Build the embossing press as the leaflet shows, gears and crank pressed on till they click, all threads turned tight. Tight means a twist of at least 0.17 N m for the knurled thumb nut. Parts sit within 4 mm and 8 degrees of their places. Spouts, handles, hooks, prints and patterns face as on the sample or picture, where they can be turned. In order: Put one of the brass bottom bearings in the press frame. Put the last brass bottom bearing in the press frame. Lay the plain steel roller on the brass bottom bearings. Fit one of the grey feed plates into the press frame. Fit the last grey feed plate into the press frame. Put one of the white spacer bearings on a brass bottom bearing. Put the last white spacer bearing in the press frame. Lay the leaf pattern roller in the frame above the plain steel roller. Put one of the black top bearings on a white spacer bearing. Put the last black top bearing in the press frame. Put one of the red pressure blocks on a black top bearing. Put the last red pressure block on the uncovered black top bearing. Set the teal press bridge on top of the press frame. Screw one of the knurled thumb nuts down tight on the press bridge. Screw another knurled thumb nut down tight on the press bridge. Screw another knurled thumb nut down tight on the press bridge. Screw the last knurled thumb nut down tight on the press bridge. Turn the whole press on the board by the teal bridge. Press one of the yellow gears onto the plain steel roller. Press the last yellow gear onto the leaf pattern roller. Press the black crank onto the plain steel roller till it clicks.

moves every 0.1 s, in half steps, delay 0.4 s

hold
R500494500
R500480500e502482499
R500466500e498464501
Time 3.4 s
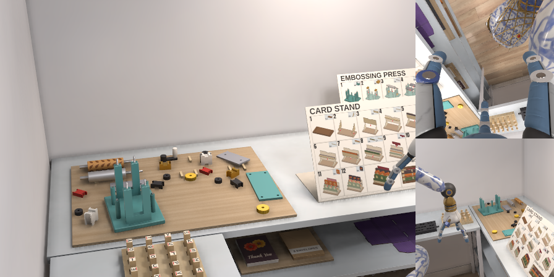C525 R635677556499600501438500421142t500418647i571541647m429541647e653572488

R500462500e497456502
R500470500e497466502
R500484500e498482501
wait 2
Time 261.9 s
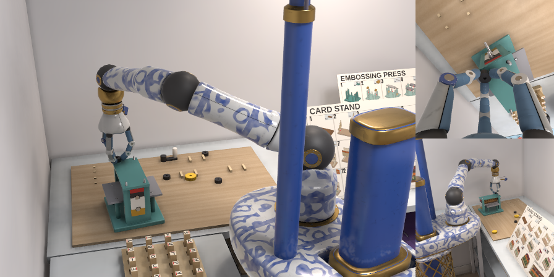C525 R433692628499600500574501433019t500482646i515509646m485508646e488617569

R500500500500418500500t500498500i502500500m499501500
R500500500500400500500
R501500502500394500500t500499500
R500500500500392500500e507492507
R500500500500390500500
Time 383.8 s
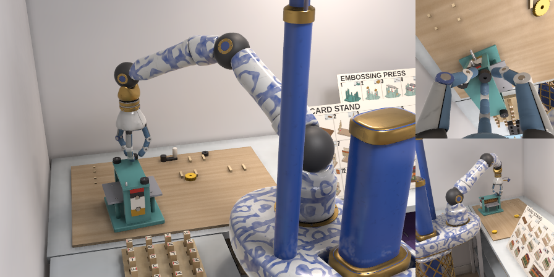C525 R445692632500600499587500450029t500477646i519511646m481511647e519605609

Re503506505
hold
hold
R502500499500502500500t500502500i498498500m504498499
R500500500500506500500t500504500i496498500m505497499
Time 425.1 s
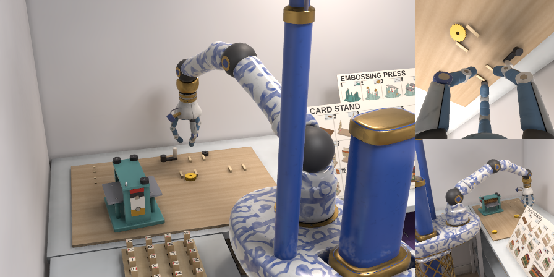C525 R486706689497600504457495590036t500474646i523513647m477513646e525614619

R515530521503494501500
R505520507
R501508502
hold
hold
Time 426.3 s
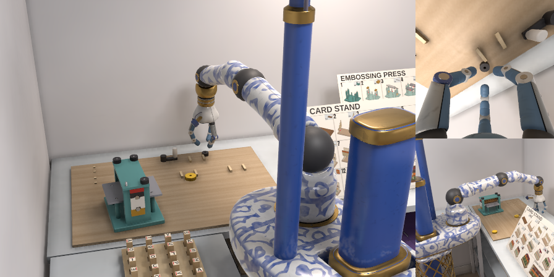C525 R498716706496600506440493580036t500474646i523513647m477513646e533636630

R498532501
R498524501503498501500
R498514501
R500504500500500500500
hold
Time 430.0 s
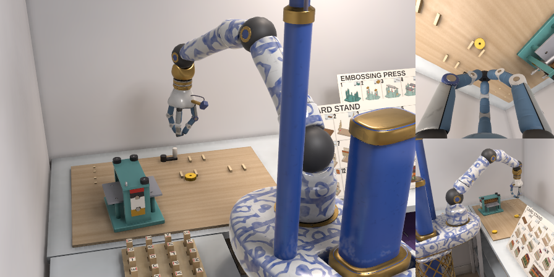C525 R478687663492600499411492454015t500486645i512507645m484509646e536595611

R457498406497412499500e489500495
R456498404499412498500
R454496405500410500500
R453494404498410501500
R456494404497412499500
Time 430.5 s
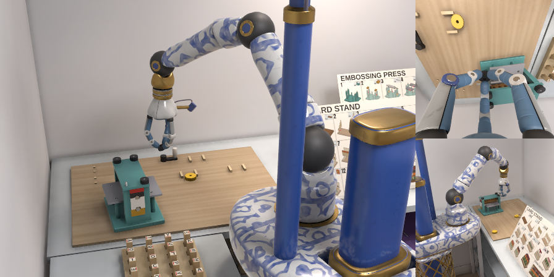C525 R466686637496600494476493403015t500486645i512507645m484509646e535591606

R456494404497412499500
R456494409498416501500
R460494418498424501500
R470500436500440500500
R483510461500464500500
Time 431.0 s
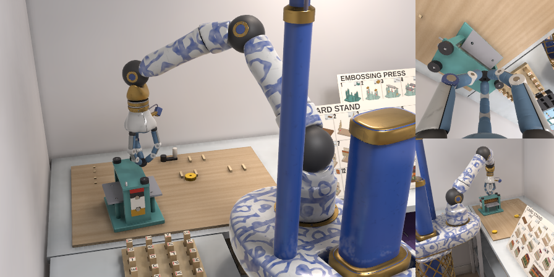C525 R454685610502600493558493419015t500486645i512507645m484509646e528592603

R492512481498484501500
R498508494498494501500i489492494m516490490
hold
R500500500
hold
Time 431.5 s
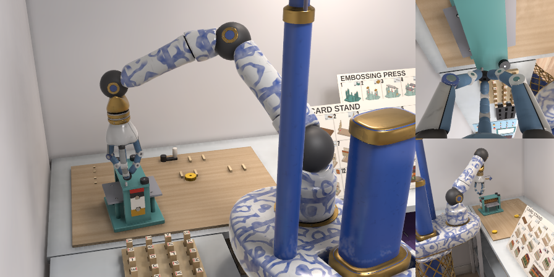C525 R446686593506600495592493461015t500486645i512507645m484509646e519595600

hold
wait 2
R499502503488500501500
R498504508477500501500
R498506511471500500500
R498506508468498500500
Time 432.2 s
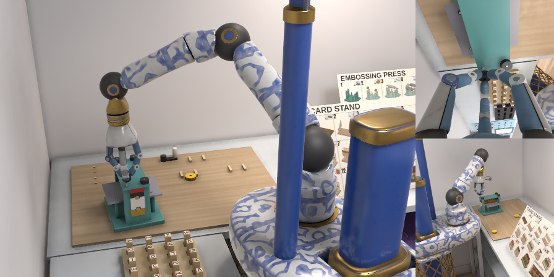C525 R446686592505600495592493462015t500486645i512507646m484509646e519596600

R498508508468498500500
R498508508471500500500
R499510506482500503500
R501512502494500502500
R502508499
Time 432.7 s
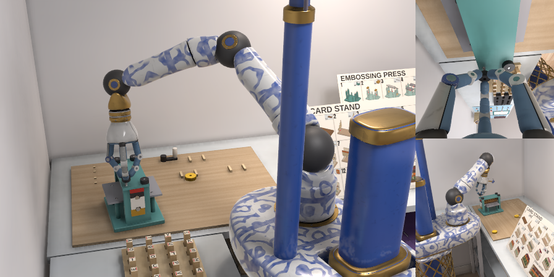C525 R445687594505596472593485466015t500486645i512507646m484509646e520603608

hold
Rt499510495i489493494m516490489
hold
hold
R500504500
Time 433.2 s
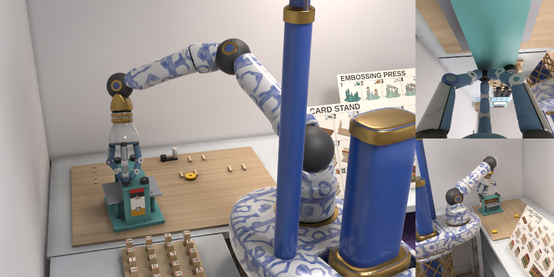C525 R445690594504592462593482467015t500486646i512507646m484509646e520610613

R500506500
R500504500t500511495i486492492m514492492
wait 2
Rt500505498i493497497m508495496
Rt500499500i501500500m501500500
Rt500499500m499500500
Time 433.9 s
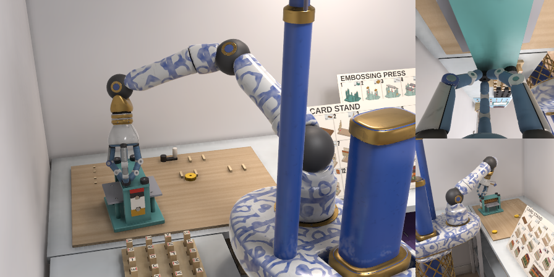C525 R445691595504592462593482467014t500487645i511506645m484509646e520610613

Rt500498500i502500500m498501500
Rt500498500i502501500
Rt500497500i502501500m497502500
Rt500492500i508505500m494504500
Rt500492500m496503500
Rt500494501i507505501
Rt500497501
hold
Rt500499500
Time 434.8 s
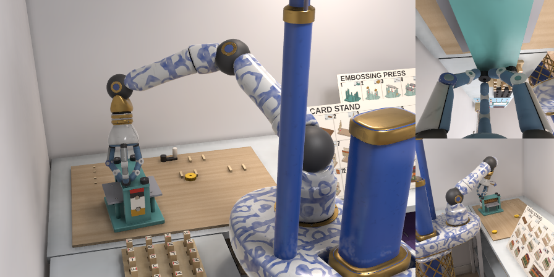C525 R445691594504592462593482467024t500481646i516508646m480511646e520610613

R499500498503498501500
R501500497509492503500
R501500494519482506500
R502498492527474508500
R502498489533470509500
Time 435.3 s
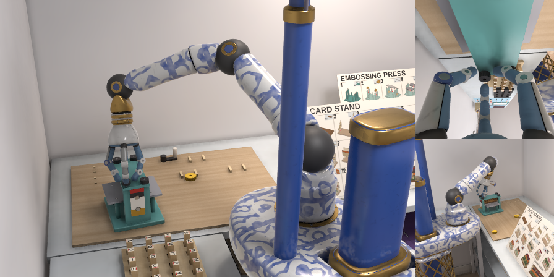C525 R445691594504592462593482468036t500474647i522513646m478513646e520610613

R502498489534470511500
R502498492530472511500
R501500494522480507500
R501500497515488504500
hold
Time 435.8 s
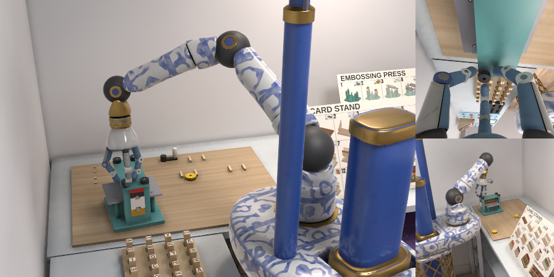C525 R445691593503599485599494485036t500474647i522513646m478513646e520603608

R502498499
hold
hold
R500500500500502500500t500505500i496498500m504498500
R500500500500504500500
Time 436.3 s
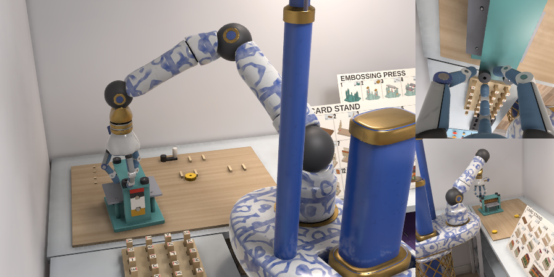C525 R445691592499600500600501498036t500474647i522513646m478513646e520597602

R500500500500510500500t500505500i496498500m504498500
R500500500500518500500t500505500i496498500m504497500
R500500500500538500500t500505500i496498500m504497500
R500500500500562500500t500505500i496498500
R500500500500586500500t500499500i496497500m499500500
R503498501500604500500t500503498i496498498m504497498
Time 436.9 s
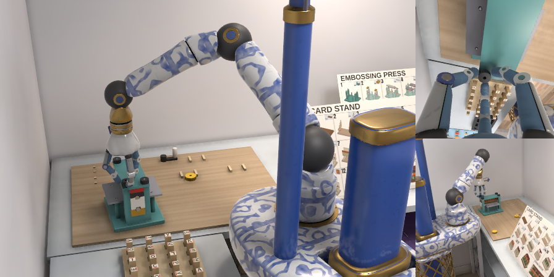C525 R445691592499600500600501494028t500479646i519511646m481511646e520596602

R502498499501614502500t500509496i490495495m510493495
R500500500501616502500t500514493i485493491m517490491
R500498500500616500500t500514494i484493492m516490491
R500498500500616500500i484493491
R500498500500614500500
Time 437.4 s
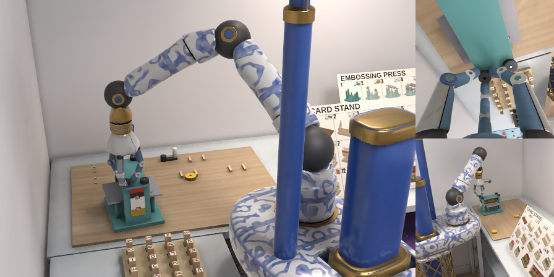C525 R445691592500600500575500434022t500481647i516508647m483510647e519593597

R500498500500614500500t500512494m515489491
R500498500501616502500
R500498500501616502500
R500498500500614500500
R500498500500614500500
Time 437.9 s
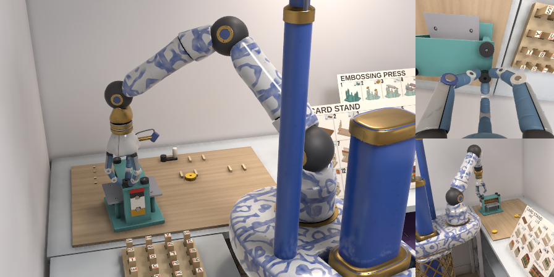C525 R445691592500600500475500403019t500483646i515508646m485510646e517589588

R500498500501616502500
R500498500501616502500
R498498501500614500500
R499498503500614500500i484494492m515489491
R501498502500616500500
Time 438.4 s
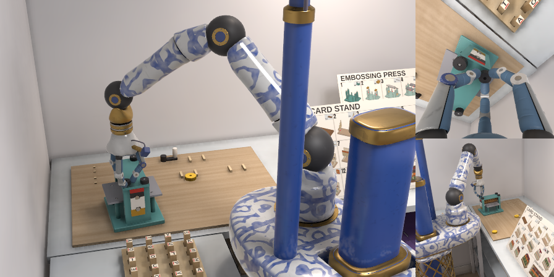C525 R445691592499600500403499478019t500483646i515508646m484510646e514587580

R501498502501616502500
R501498502501614502500
R501498502500614500500
R501498502500616500500
R503498501501616502500
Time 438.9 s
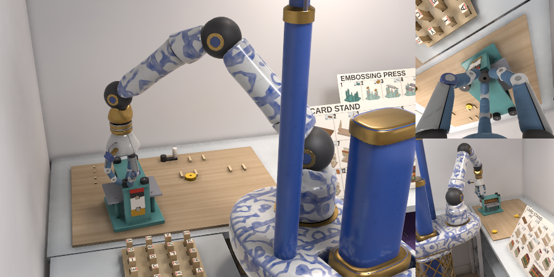C525 R445691592500600500436500577019t500483646i515508646m484509646e512586572

R503498501501616502500
R503498501500614500500
R502498499500616500500
R502498499500616500500
R502498499500614500500
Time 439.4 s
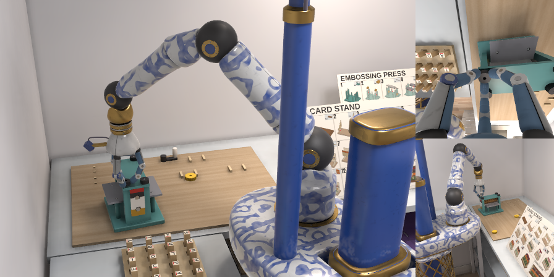C525 R445692593499600500539500592019t500483646i515508646m484509646e509586565

R502498499500612500500
R502498499500600500500
R502500499500582500500e483518458
R500498500500548500500
hold
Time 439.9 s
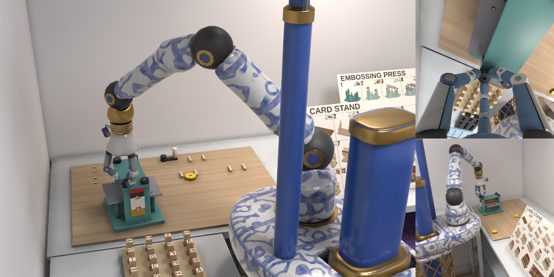C525 R445692593499600500600501507019t500483646i515509646m484509646e506588557

hold
hold
R502498499502500499500
Rt500509496i489495494m512493494
R500498500500496500500t500503499i496498498m504497498e498502494
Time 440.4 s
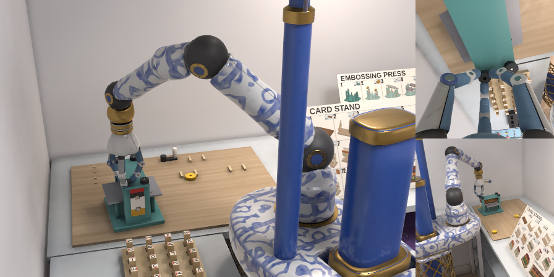C525 R445692593499600500586501449019t500483646i514509646m484509646e504591550

R500498500500486500500t500499500i501500500m499500500e496504491
R502498499500466500500t500499500i501501500m499501500
R502500499500442500500t500498500i501501500m499501500e502496506
R500500500500418500500t500498500i502501500m498502500
R500500500500400500500
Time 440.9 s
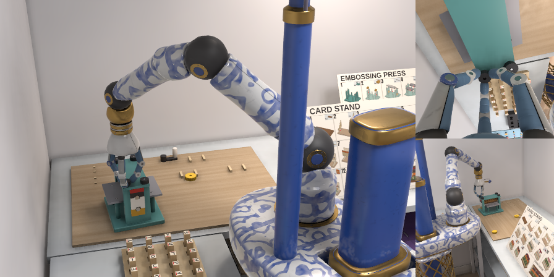C525 R445692593499600501586501450020t500483646i515509646m483509646e503591550

R500498500500392500500m499501500
R500498500499392498500t500499500
R500498500499392498500i501500500
R500500500500392500500t500499500
R502500499500392500500i501500500
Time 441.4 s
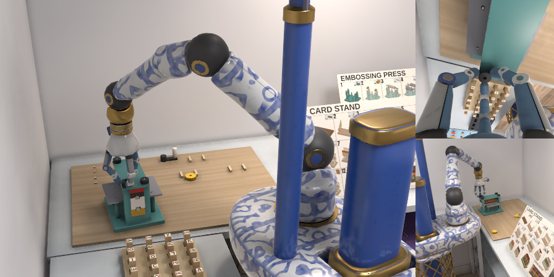C525 R445692593499600501600501510026t500479647i517511647m481510647e504589552

R502500499500392500500
R500500500500390500500
R500500500499390498500m500501500
R500498500499392498500
R501498502500392500500
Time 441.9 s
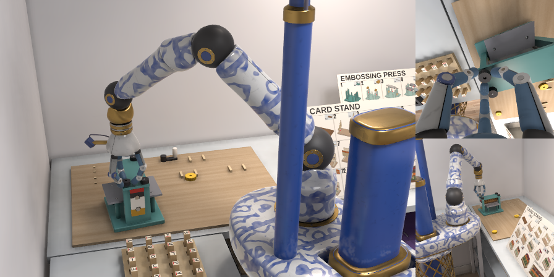C525 R445691593499600501543500590028t500478647i519511647m481511647e507587560

R501500502500392500500
R500500500499392498500
R500500500499392498500
R500500500499392498500
R502498499500392500500
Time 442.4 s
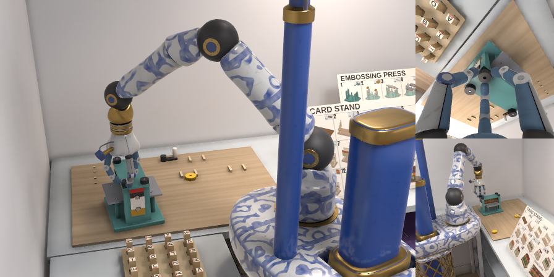C525 R445691592499600501444499583028t500478647i519511647m481511647e510586568

R500500500500390500500
R500500500499390498500
R501500502499392498500
R501500502500392500500e509504520
R502500499500392500500
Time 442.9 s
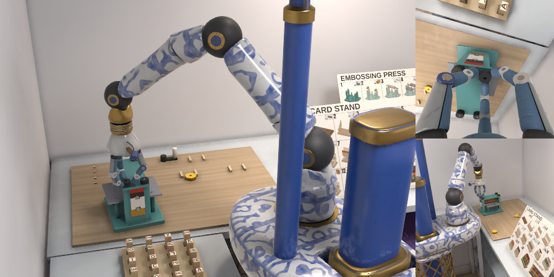C525 R445691592499600500400499494028t500478647i519511647m481511647e513586575

R499500498500392500500
R500500500499392498500
R501498502499392498500
R500498500500390500500
R500500500500390500500
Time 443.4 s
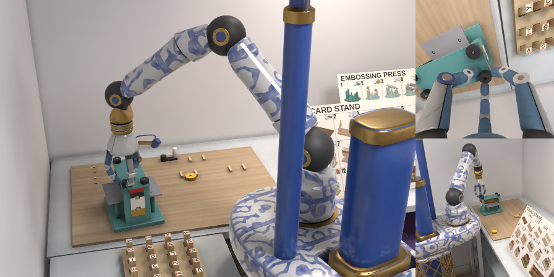C525 R445692592499600500455500411028t500478647i519511647m481511647e515587582

R500500500500392500500
R500500500500392500500
R501500502500394500500
R501500502500406500500
R500500500500424500500
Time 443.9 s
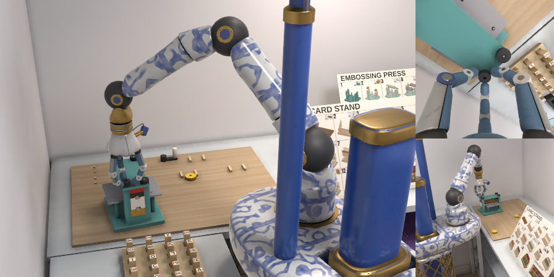C525 R445691592500600500554500416028t500478647i519511647m481511647e517590590

R502500499500456500500
R502500499500484500500
hold
hold
R500498500500504500500t500503500i498499500m502498500
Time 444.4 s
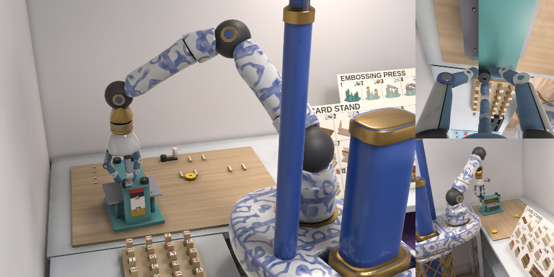C525 R445691592499600500600501491028t500478647i519511647m481511647e519593597

R500498500500506500500t500505500i496498500m504497500
R500500500500510500500t500505500m504497500
R500500500500518500500t500501500i496497500m505497500
R500500500500538500500t500502499i498499499m502499499
R501500502500562500500t500507497i492496496m507496496
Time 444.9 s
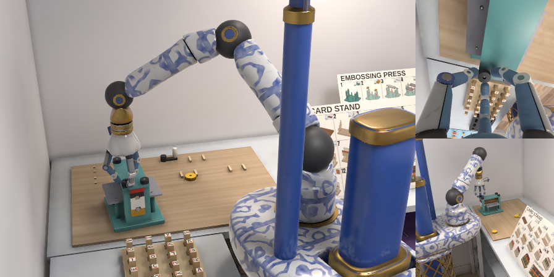C525 R445691592499600500600501498028t500479647i519511647m481511647e519594598

R501500502500588500500t500513494i486493492m513492492
R500500500500606500500t500515493i483491491m516490491
R500500500500612500500i484491491
R502498499500614500500t500513494
R502498499501616502500
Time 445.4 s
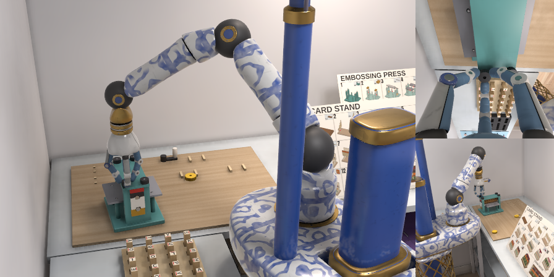C525 R445691592499600500595501468021t500481647i516509647m484509647e519592595

R501500502501616502500
R500498500500616500500
R500498500500616500500
R500500500500614500500
R503498501500614500500
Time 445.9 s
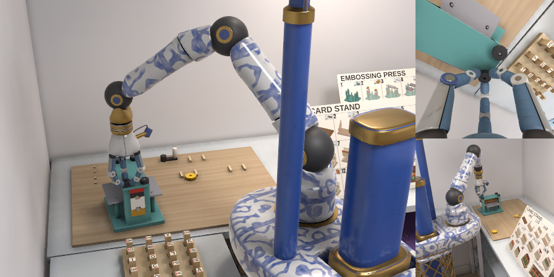C525 R445692592499600500519500402019t500483646i515509646m485509646e517589587

R501498502500616500500
R500500500501616502500
R500500500501616502500
R500498500500614500500
R500498500500614500500
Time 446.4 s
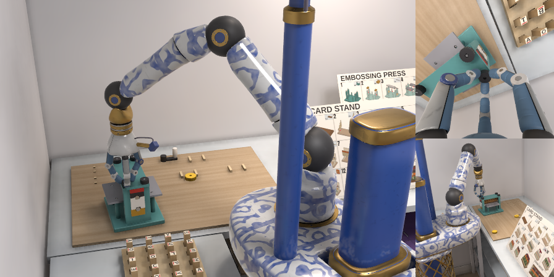C525 R445692592499600500421499439019t500483646i515509646m485509646e514587579

R503500501500616500500
R503500501501616502500
R500500500501616502500m515489491
R500498500500616500500
R501498502500614500500
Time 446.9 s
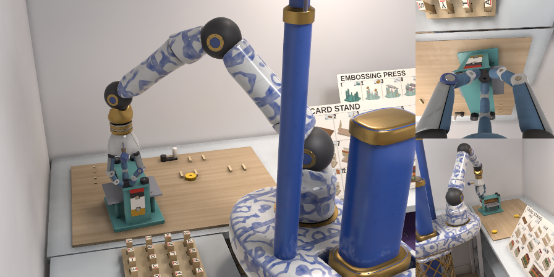C525 R445692592500600500409500542019t500483646i515509646m485509646e512586572

R501500502500614500500
R502500499501616502500
R502500499501616502500
R500500500500614500500
R501500502500614500500
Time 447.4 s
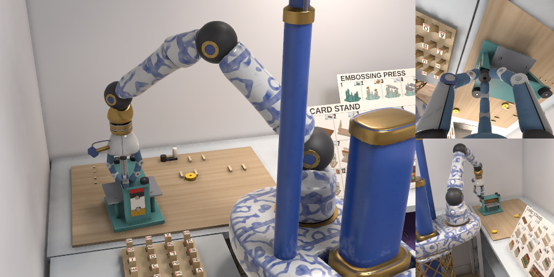C525 R445692593499600500496500600019t500483646i515509646m485509646e509586565

R503498501500614500500
R502500499500614500500
R500500500500614500500
R500498500502602499500e486514466
R500500500502582499500e485516464
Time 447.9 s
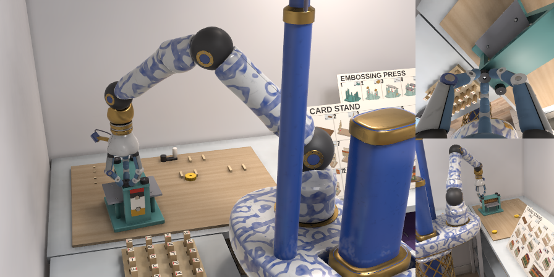C525 R445692593499600500587501549019t500483646i515509646m485509646e506588557

R500500500500546500500
R500498500500516500500
hold
hold
R501500502500494500500t500510495i489493494m512492493
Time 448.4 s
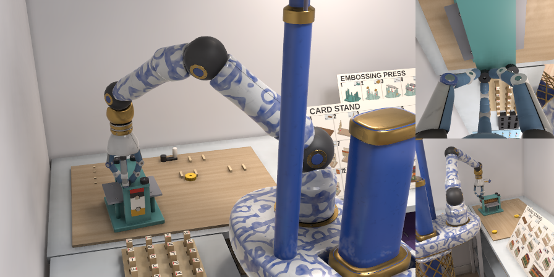C525 R445692593499600500589501455019t500483646i515509646m485508646e503591549

R501500502500486500500t500503498i496498498m504497498
R500498500500466500500t500499500i501500500m500501500
R500498500500442500500t500499500i502500500m500501500
R500500500500418500500t500498500i502500500m499501500
R500500500500400500500t500498500i502500500m499502500
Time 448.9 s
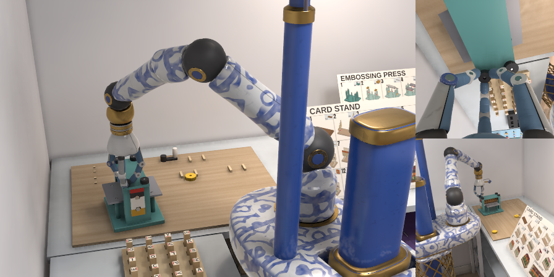C525 R445692593499600500587501450019t500483646i515509646m484508646e503592548

R502500499500394500500t500498500i502501500m498502500
R502500499500392500500
R500498500500390500500t500499500
R500498500499390498500t500499500
R500500500499392498500i501500500
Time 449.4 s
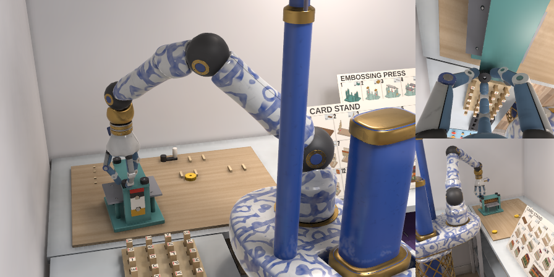C525 R445692593499600500600501509025t500480647i517510646m482509647e505589553

R500500500500392500500
R501500502500392500500e509496520
R501500502500392500500
R500498500499392498500
R502498499499390498500
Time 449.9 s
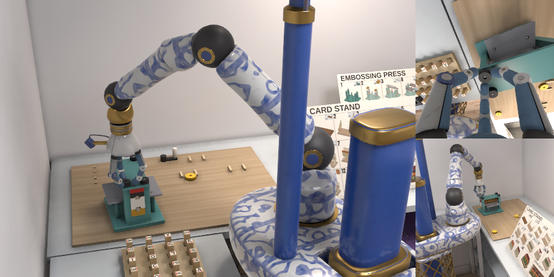C525 R445692592500600500542500591028t500478647i519511646m481511647e507587561

R502500499498392501500
R500500500500392500500
R498498501500392500500
R500500500499392498500
R501500502499392498500
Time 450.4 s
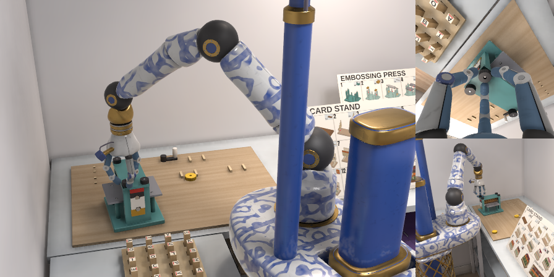C525 R445692592499600500444499583029t500478647i519511646m480511647e510586567

R500500500500390500500
R500500500500390500500
R502500499500392500500
R500500500500392500500
R501500502500392500500
